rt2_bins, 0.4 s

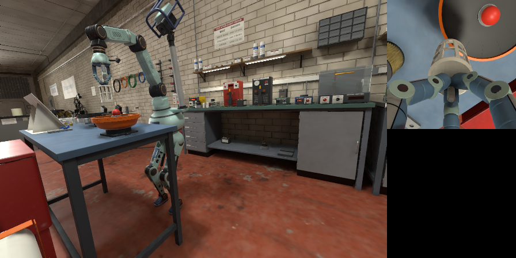R 485 169 1139, 0 0 -100, 96 28 0, 3, tips 0 -10 146, 8 4 146, -8 4 146. Base. Camera 892 1106 1008, -77 -61 -18, -61 79 -7

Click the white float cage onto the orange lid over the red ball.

0 135 195 116 129 128 154 255 128 128 128 128 128 128 128 128 128 128 128 128
